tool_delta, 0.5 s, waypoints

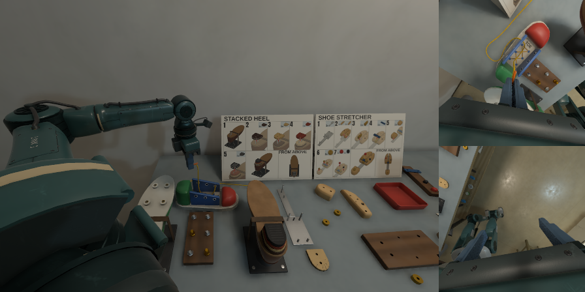R 455 186 -185, 0 100 0, 73 0 -68, 110. L -103 394 460, 0 100 -2, 46 -2 -89, 3. Base. Head 43 34. Camera 587, 0 56 83, 100 0 0

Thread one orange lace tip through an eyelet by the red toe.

R500500500 L534402578502500569497
